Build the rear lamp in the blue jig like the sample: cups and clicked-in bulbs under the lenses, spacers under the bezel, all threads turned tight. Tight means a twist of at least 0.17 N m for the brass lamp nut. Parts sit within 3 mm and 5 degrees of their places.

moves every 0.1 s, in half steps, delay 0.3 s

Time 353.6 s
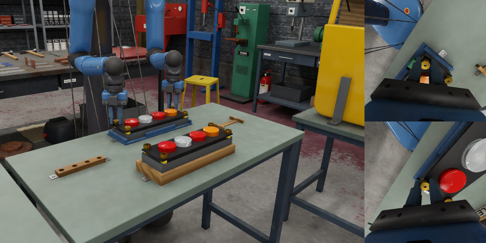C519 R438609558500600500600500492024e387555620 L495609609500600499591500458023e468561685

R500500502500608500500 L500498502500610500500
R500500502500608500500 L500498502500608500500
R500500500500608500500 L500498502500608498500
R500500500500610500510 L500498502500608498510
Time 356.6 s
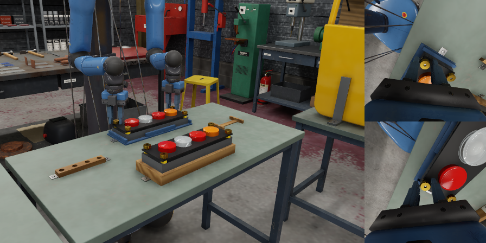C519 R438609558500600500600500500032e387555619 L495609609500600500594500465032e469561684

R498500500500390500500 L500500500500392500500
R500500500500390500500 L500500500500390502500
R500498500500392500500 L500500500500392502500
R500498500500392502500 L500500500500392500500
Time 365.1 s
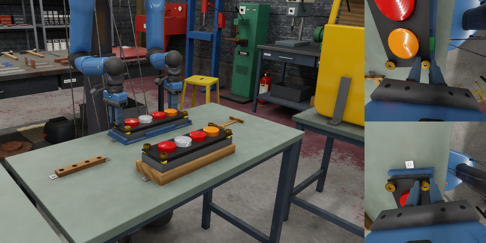C519 R438609558499600500431500572024e387555619 L495609609500600500460500591024e469561684

R498500500498606500500 L500498502500606498500
R498500500500606500500 L500498500502606500500
R498500500500606500500 L500498500502606500500
R498500500500606500500 L500498502500606498500
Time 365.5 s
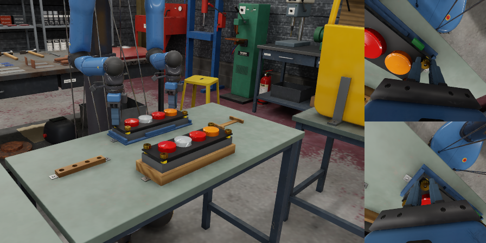C519 R438609558500600500505500600024e387555619 L495609609500600499539500592024e468561685

R498500500500606502500 L500498502500606498500
R498498502500606502500 L500498502500606498500
R498498502498606500500 L502498500500608498500
R498498502498606502500 L502498500500606498500
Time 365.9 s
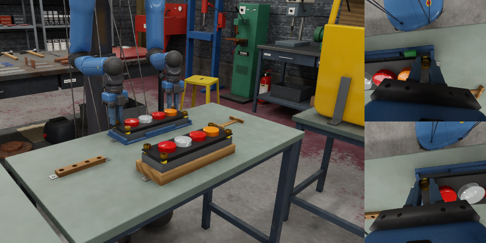C519 R438609558500600500576500565024e387555619 L495609609500600499594500535024e469561685

R500498500500606502500 L500498502500606498500
R500498500500606500500 L500498502500606498500
R500500500498608500500 L500498502500606498500
R500500502498606500500 L500498500500606498500
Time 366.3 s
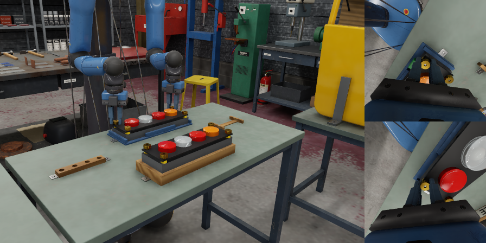C519 R438609558500600500599500489024e387555620 L495609609500600499589500455024e469561685

R500500502500606500500 L500498500500606498500
R500500500500602500500 L500498502500600500500
R498498500500566500500 L498498502500564500504
hold
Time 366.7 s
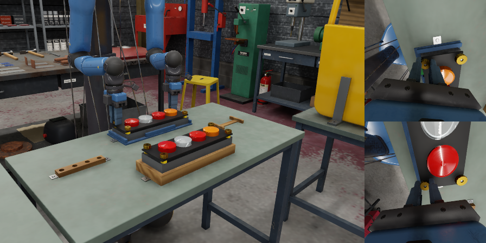C519 R438609558499600500561500421022e387555619 L495609609500600500528500404022e469561684

R500498500498506500500
hold
hold
hold
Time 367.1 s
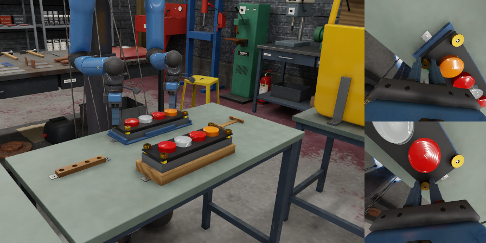C519 R438609558499600500518500402024e387555619 L495609609501600499483500401023e469561685

R500498500500546498500
R500498500500586498500
R500498500498562500500
L500498502
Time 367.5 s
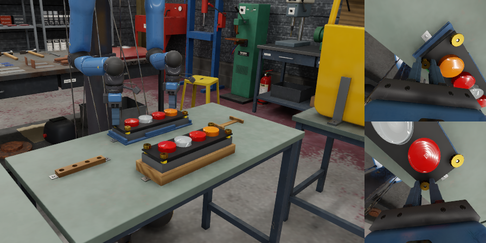C519 R438609558499600500512500401024e387555619 L495609609501600499482500402023e468561685

R500500500500504500500
hold
R500500500500502500510 L500498502502502500510
L500498502502502500509
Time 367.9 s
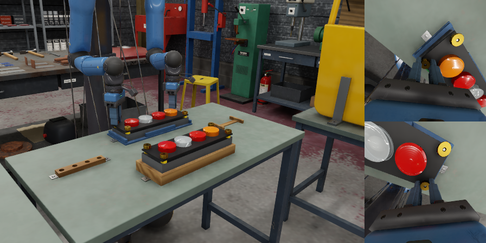C519 R438609558500600500476500403022e387555620 L495609609501600499482500402023e468561685

hold
hold
R500496500500498500500 L500498500
R500484500500488500500 L500486500
R499470496500476500500 L502470500498498500500
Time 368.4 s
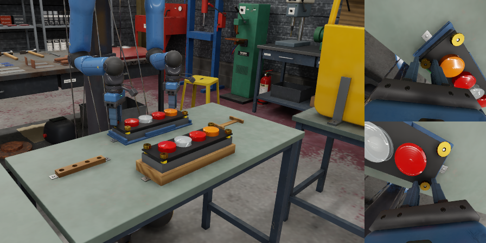C519 R438609558500600500476500403032e387555619 L495609610501600500481500402033e469561684

R499458484500470500500 L507458504498484500500
R498456469500470500540 L514454511500470500540
R497466455500470500540 L529460518502464500540
R495476444500470502540 L540472524502464500540
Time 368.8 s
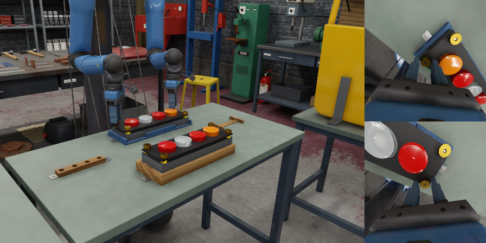C519 R438606558500600500485500401032e387555619 L495606610501600500482500402032e469561684

R489482441500470502540 L546482527500464500540
R483486442500470500540 L547488530500464500540
R474488446502470500527 L547490530500464500538
R471490449500470500500 L545492529500464500500
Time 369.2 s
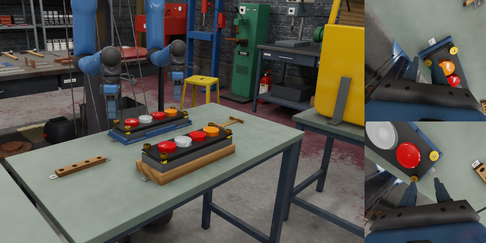C519 R437598548500600500509500400052e395558614 L501597613501600500507500400042e469561683

R474494458500470502500 L540494526500466500500
R478496469500472502500 L531496518500468500500
R487496483500484500500 L516498509500480498500
hold
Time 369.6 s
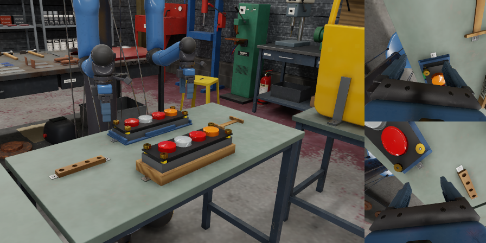C519 R432596536500600500531500405082e402560606 L511595620500600499535499406094e469561684

hold
hold
hold
hold
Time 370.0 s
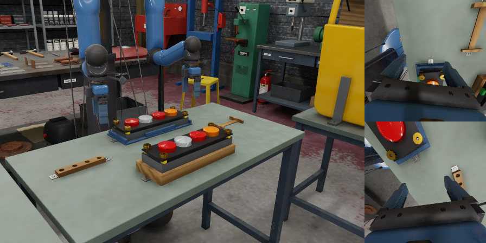C519 R429595531500600500543501410094e404560603 L516595622501600499549499413094e469561683

hold
R500500500
hold
hold
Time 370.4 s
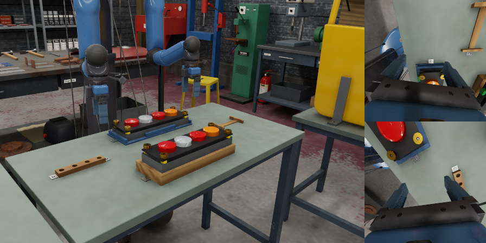C519 R429595532500600500543500410094e404560603 L515595622501600499549499413094e469561683

hold
hold
hold
hold
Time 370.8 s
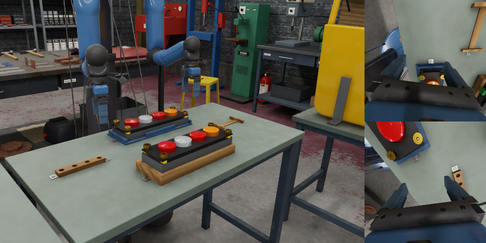C519 R429595532500600500543500410094e404560603 L515595622501600500548499413094e469561683

done
